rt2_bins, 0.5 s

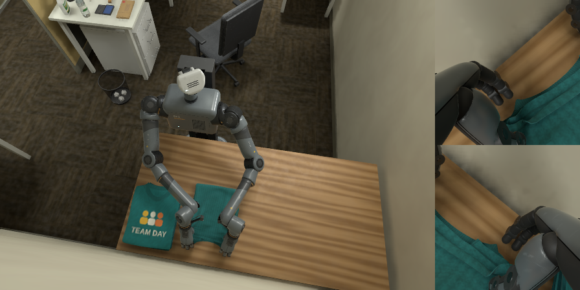R 689 98 37, -10 6 -99, 99 10 -10, 52, tips 17 12 124, 27 81 125, 6 81 124, -16 81 121. L 689 287 34, -10 -6 -99, -99 14 9, 53, tips 17 -12 123, 27 -81 125, 6 -81 124, -16 -81 121. Base. Camera 786 263 1557, -41 -7 -91, -16 99 0

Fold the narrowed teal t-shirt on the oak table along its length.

0 143 128 128 128 111 127 116 128 128 128 128 128 128 128 128 128 128 128 128 143 128 128 126 111 129 115 128 128 128 128 128 128 128 128 128 128 128 128 128 128 128
